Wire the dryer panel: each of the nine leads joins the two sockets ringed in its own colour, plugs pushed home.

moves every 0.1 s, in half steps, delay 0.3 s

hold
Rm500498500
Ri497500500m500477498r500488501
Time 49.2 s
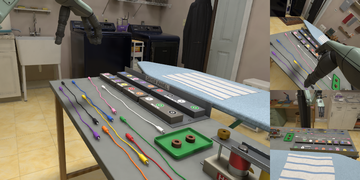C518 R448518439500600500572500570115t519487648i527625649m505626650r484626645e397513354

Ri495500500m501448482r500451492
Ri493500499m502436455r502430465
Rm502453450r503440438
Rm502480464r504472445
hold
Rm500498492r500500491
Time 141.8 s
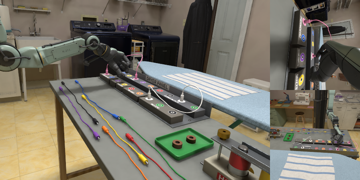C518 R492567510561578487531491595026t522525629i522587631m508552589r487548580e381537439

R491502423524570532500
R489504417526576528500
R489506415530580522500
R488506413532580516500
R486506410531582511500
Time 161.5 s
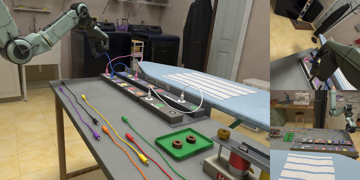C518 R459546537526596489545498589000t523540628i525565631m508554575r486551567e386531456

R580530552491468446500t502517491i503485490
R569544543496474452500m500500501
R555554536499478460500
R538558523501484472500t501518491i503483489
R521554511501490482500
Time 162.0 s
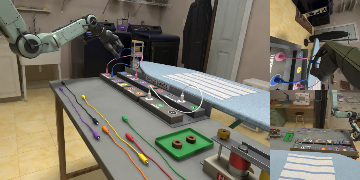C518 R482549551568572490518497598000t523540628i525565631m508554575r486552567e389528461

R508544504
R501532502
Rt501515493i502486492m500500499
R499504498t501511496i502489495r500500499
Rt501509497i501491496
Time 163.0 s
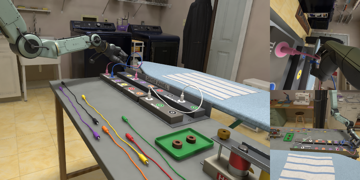C518 R490563556581558497507496600000t522540629i526564632m508554575r486552566e390528461

hold
hold
hold
R496504505501504489500
R493508508502506480500
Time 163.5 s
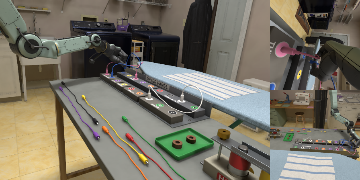C518 R490563556581558497507496600000t522540630i525564632m508554575r486552566e390528461

R489510511504506479500t501512495i502489494m500500501r500500501
R490508510505506481500t501511495i502490494
R491508507504506482500t501512494i502489493
R492508506502506483500t501511495i502490494
R492508509502506483500
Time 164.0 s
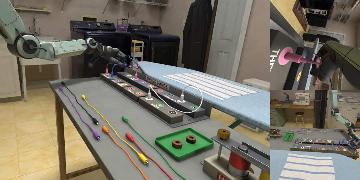C518 R489564558589546494511492599000t522540630i525564632m508554576r486552567e387529461

R493510508502506483500
R493512508502504486500
R496512505
R498512501
R500514500
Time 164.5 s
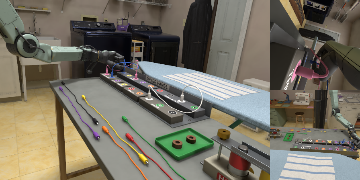C518 R487566560594534490514488598000t522540630i525564632m508554576r486552567e385529463

R500514500
Rt502512494i502489493
Rt503514493i503487492
Rt503516492i503485491
Rt504518491i504484489
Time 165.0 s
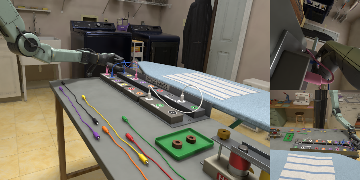C518 R487568560594532490515487598000t520540629i525564632m508554576r486552567e386528465

Rt505524487i505478485
R500506497t506530481i507473478
R500506497t506531481
R500508497
R500512497i507472478
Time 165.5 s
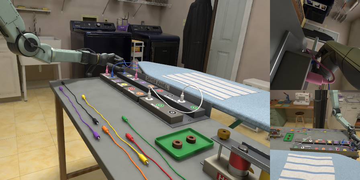C518 R487569560594532490515487598000t521540629i525564632m508554576r486552567e386528465

R502518499
R502524499
R500528500
R500528500
R499532498
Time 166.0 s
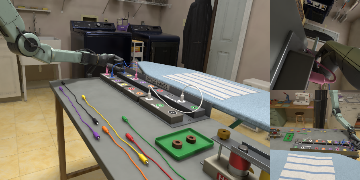C518 R487570560594532490515487598000t520541629i525564632m508554576r486552567e386528465

R499534498
R499532498
hold
hold
R500516497
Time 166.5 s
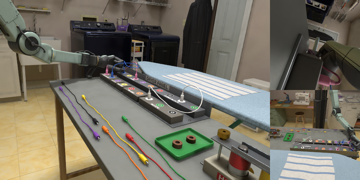C518 R487571560594531490515486598000t516542629i525565632m508554576r486552567e387527467

R500504497
R499498498
R499496498
R499496498
Rt509528482i507473478
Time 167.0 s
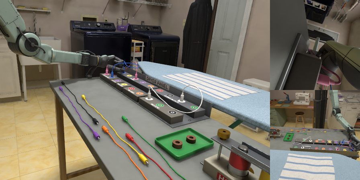C518 R487571560594532490515487598000t516542629i525565632m508554576r486552567e386528466

Rt509529482
Rt509530480i507471476
hold
hold
R499502498
R499506498t508523486i505479483m500499502r500499502
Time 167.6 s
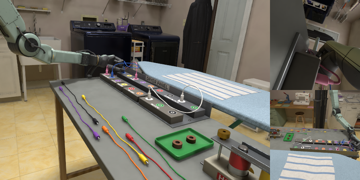C518 R487571560594532490515487598000t518542629i525564632m508554576r486552567e386528465

Rt506505496i501500493m500498508r500497507
Rt505487500i498519498m500500509r500499508
R498506501t504483500i497523499m500500509r500497509
R497502502t502482502i497521501m500500506r500499506
R490496500t501486500i499509500m500499505
R479490499i500501500
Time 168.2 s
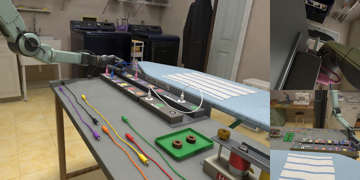C518 R487571560594532490515487598001t521541627i525569629m508552583r487550573e386528465

R466480499501504504500t499496501i500498500m500500501
R458470495502506509500t499508500i501493498m500500497r500500498
R467468483502512516500t500516497i502488496m500499496r500500496
R482470471504516522500t500504499i500501500m500500501r500500501
R490470465505518526500i499506502
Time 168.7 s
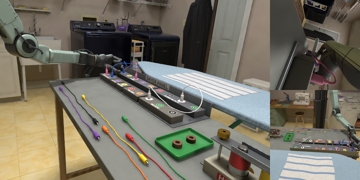C518 R482569560593534489517487598031t523520629i522587630m508552590r487549579e381530462

R497468444510528535500t499493502
R506464422516540546500
R514466403522548548500t500499500
R518470393526554546500
R521478383529560541500
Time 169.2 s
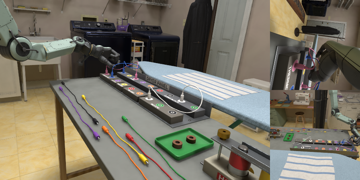C518 R477562550581555477534488593025t522526629i522587630m508552590r487549580e380532459

R524482378530562535500
R524486375529564528500
R523486373530564522500
R523488373528566516500
R524492370527566512500
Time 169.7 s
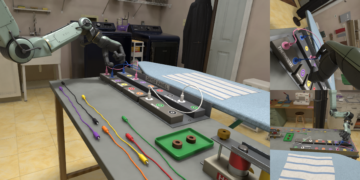C518 R479556520536587467578490562026t522525629i522588630m508552590r487549580e384533454

R524494370529566508500
R522496372528566504500
R521498370526566500500
R521500370523566497500
R521502370524568494500
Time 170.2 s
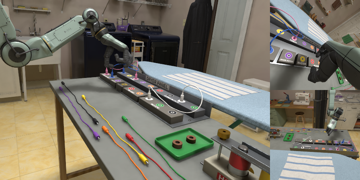C518 R484554483505599486600495498026t522525629i522588630m508552590r487549580e387535442

R522504372521568491500
R521506370517566489500
R521508370516566488500
R521512370515568486500
R520514373511568484500
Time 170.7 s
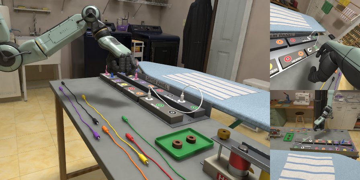C518 R488554453506600506584499446026t522525629i522588630m508552590r487549580e386536434

R520518373508566484500
R520520373508566484500
R520524373505566484500
R519528374501564484500
R520532376499564486500
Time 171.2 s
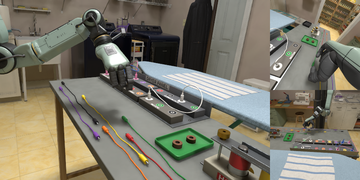C518 R494557420524596512538502407026t522525629i522588630m508552590r487549580e387537428

R521538380500562487500
R520540388500556490500
R517540398497552492500
R514538413496542495500
R510532434498532497500
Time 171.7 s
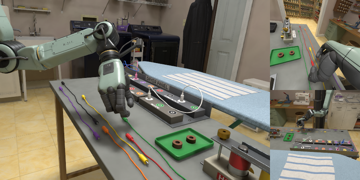C518 R500567383539592496476506403026t522525629i522588630m508552590r487549580e399532421

R506522455499522498500
R504514472499514498500
R502506486
hold
hold
